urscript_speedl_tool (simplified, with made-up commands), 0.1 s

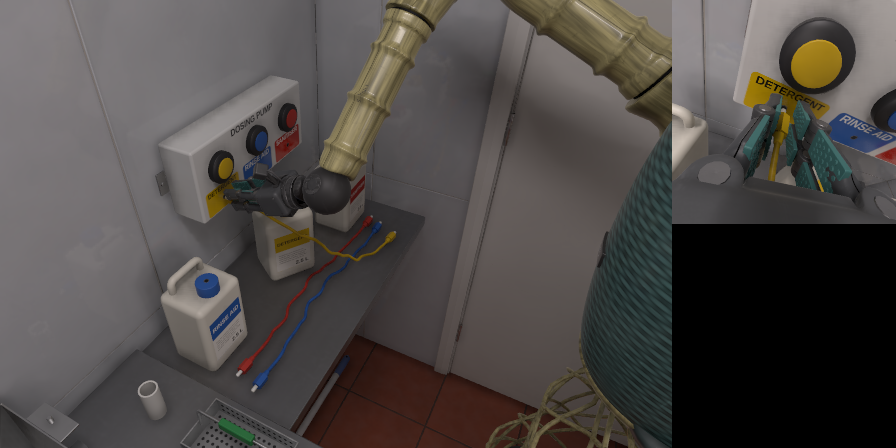R -199 589 829, -79 38 48, 45 -16 88, 17. Camera 898, 0 63 78, 100 0 0

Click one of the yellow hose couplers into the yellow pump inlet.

speedl(in_tool([0.000, 0.000, 0.000, 0.00, 0.00, 0.00]), a=5)
rq_move(255)
